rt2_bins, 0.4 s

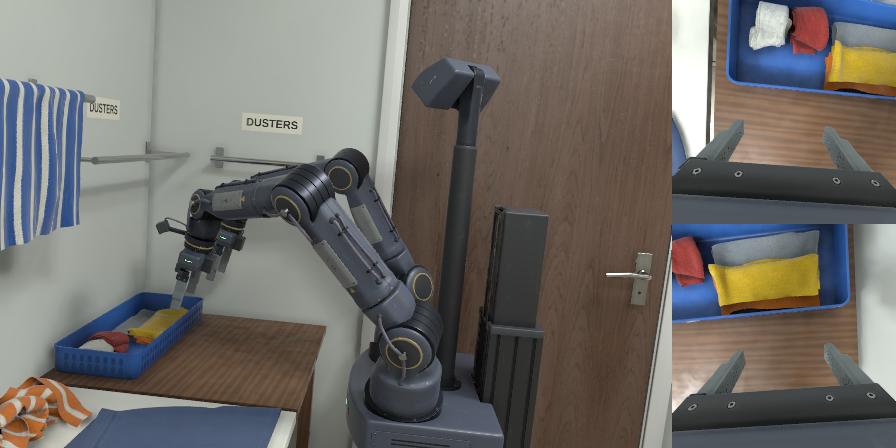R 568 -250 173, 25 0 -97, 0 -100 -1, 100. L 568 17 171, 25 -10 -96, 0 -99 11, 100. Base. Camera 131 1373 552, 8 -99 -13, -99 -9 8

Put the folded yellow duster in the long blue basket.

0 107 142 141 128 134 128 24 108 152 141 134 134 128 24 128 128 128
